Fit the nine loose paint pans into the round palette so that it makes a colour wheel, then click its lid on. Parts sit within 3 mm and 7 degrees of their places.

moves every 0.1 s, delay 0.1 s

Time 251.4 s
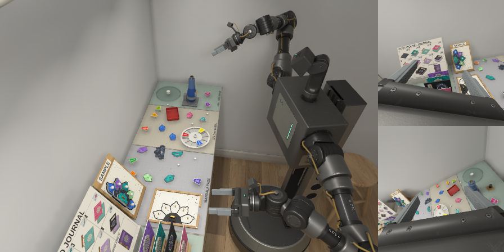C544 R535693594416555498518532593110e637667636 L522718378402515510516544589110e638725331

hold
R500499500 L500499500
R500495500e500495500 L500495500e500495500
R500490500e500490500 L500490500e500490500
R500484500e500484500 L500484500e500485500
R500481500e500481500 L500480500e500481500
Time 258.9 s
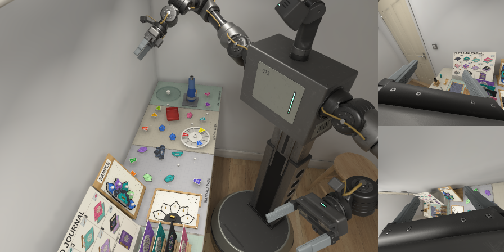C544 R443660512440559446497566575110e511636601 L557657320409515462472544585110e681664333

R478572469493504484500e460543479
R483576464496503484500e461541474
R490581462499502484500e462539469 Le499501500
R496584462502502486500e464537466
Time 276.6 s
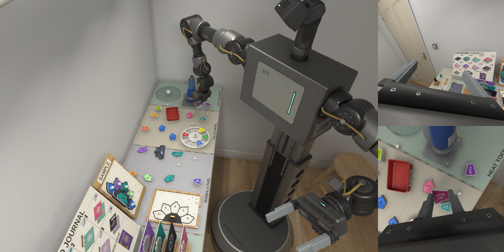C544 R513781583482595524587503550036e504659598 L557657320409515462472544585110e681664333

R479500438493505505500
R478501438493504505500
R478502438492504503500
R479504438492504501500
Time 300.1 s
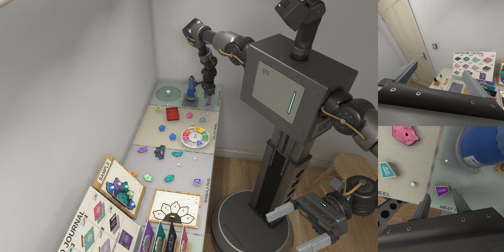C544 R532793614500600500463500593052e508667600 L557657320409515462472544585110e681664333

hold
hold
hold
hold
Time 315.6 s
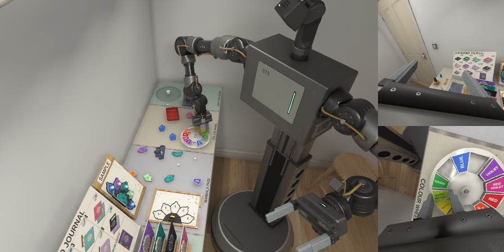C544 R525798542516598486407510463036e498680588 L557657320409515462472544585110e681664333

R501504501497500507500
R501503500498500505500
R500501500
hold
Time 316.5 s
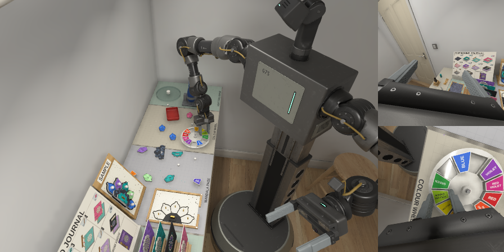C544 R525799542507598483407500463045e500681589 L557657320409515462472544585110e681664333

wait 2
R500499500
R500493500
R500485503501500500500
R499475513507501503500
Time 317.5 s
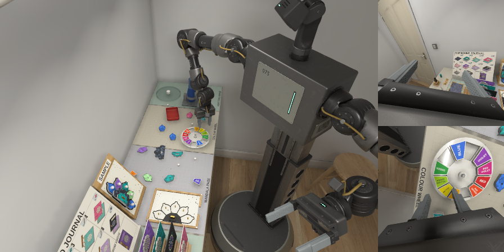C544 R524787551499600498406499466052e501671593 L557657320409515462472544585110e681664333

R497501558518505504500
R497510546514504502500
R498517533511503502500
R500516516506502501500
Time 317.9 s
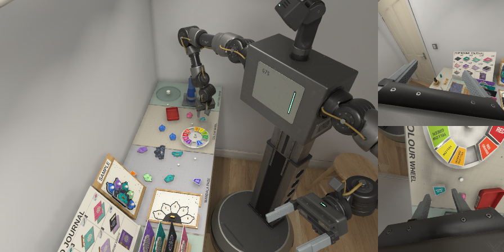C544 R523788572493597522404500472052e502670594 L557657320409515462472544585110e681664333

R500510506
R500504500501500500500
hold
hold
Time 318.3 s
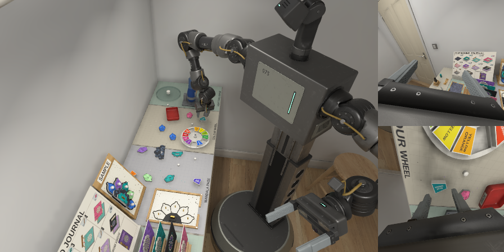C544 R523793577492596528404500474052e501675593 L557657320409515462472544585110e681664333

hold
R500507500
R500513500
R501517500
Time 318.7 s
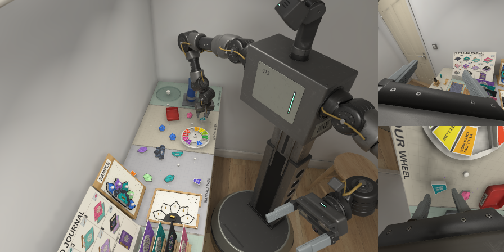C544 R522794577492596528404500474052e501675592 L557657320409515462472544585110e681664333

R500516500
R501512500
R500507500
R500503500
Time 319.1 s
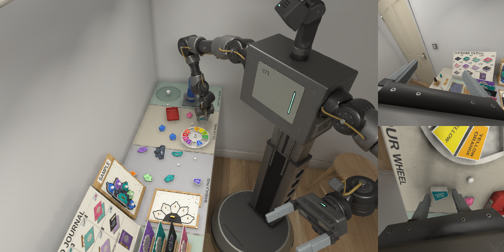C544 R523800577492596528404500474052e501681591 L557657320409515462472544585110e681664333

hold
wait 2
R500500500500500500476
hold
hold
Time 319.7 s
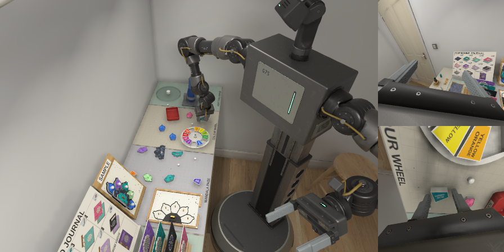C544 R522801577492596528404500474050e502681590 L557657320409515462472544585110e681664333

hold
hold
hold
R500496499
R500490499
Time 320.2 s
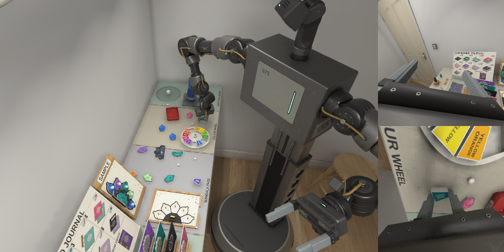C544 R522801576492596528404500474036e502681590 L557657320409515462472544585110e681664333

R500479493499504500500
R500467485498511501500
R500463473496517503500
R500469461495522507500
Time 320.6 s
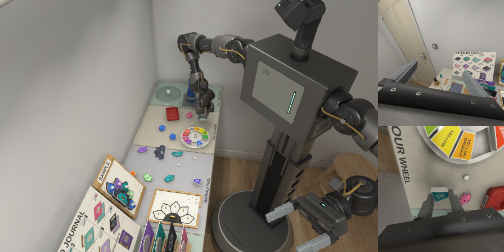C544 R523793573494596527402499480036e501676592 L557657320409515462472544585110e681664333

R500481453494525509500
R500491448493526509500e483527475
R500498447493527503500e478533464
R499501448495527495500
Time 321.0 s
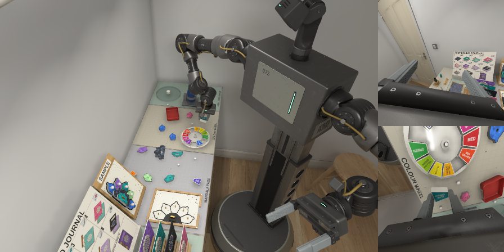C544 R523784556492597521401489513036e497678588 L557657320409515462472544585110e681664333

R499503452498526488500
R499505455500524483500
R500512460501521482500
R501520468501517485500
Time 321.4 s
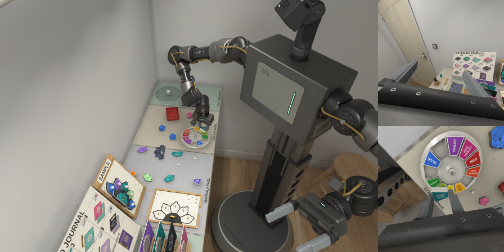C544 R523785536511598517412502547036e488688573 L557657320409515462472544585110e681664333

R501521480501511491500
R500515491500505496500
R500507498
hold
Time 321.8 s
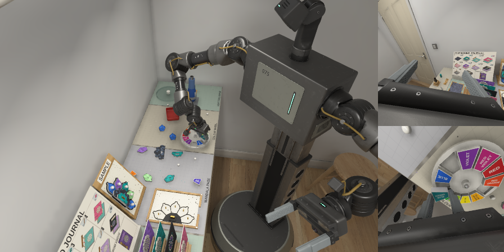C544 R523792527529595515423514562036e486694565 L557657320409515462472544585110e681664333

hold
hold
hold
R500501500
R500503500
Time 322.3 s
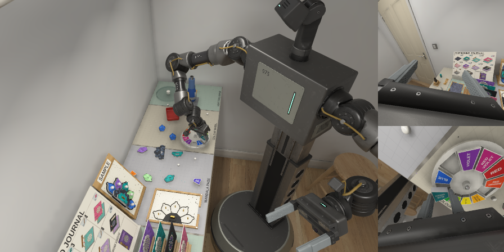C544 R524792527529595515422514562036e487694565 L557657320409515462472544585110e681664333

R501505500
R501505500
R500506500
R500506500
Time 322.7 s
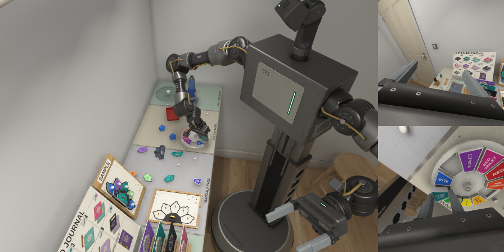C544 R524794527529595515422514562036e487695565 L557657320409515462472544585110e681664333

R500506500
R499504501
R497503502
R497502503501500501500
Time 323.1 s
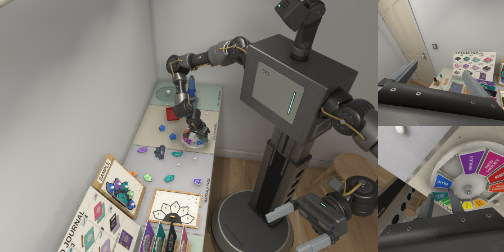C544 R523797527529595515422514562036e487696564 L557657320409515462472544585110e681664333

R497501503502500502500
R499502501504500505500
R500503500505500506500
R501504499505500506500
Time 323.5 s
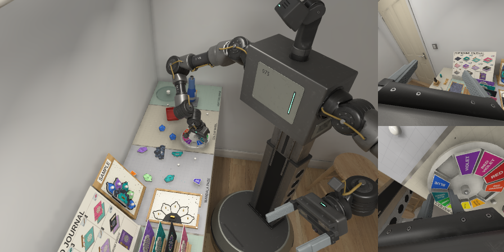C544 R523797528524595518422508562036e487697563 L557657320409515462472544585110e681664333

R501504499504500505500
R500502499503500504500
R500501500
R500500500500500500500
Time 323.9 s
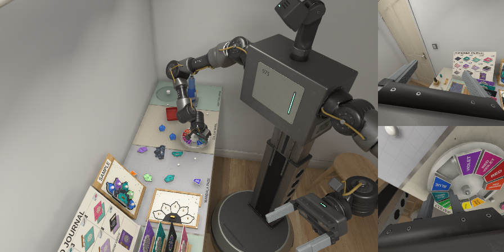C544 R523799527518596523422500562036e487700559 L557657320409515462472544585110e681664333

hold
hold
R500500500500500500516
hold
hold
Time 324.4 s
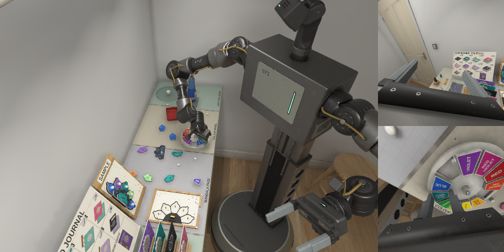C544 R523799527518596523422500562036e487700559 L557657320409515462472544585110e681664333

hold
R500496500
R499489499
R491479491497499503500
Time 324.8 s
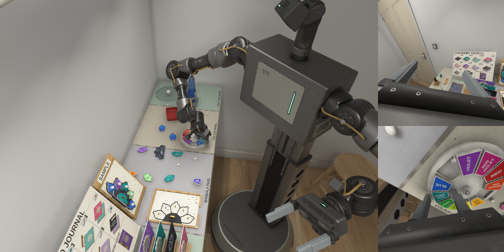C544 R523798527518596523422500562052e487700559 L557657320409515462472544585110e681664333

R479471480493497509500
R468471470489495516500
R463479463486493522500
R460488457484492525500
